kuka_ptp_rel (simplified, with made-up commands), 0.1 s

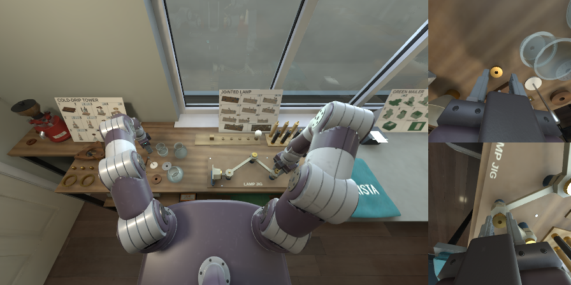R joints 29 17 43 102 0 18 -147, 340 -343 110, 0 0 -100, 88 47 0, 28. L joints 27 62 18 56 0 44 -77, 520 423 52, 0 0 -100, -77 -64 0, 44. Torso joints 787. Base. Head 0 54. Camera 16 0 823, 58 0 -81, 0 -100 0

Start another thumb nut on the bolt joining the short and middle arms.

R: PTP_REL {A1 0.02, A2 0.30, A3 0.19, A4 -0.14, A5 0.01, A6 -0.35, A7 -0.03}
R: GRIP(18.3)
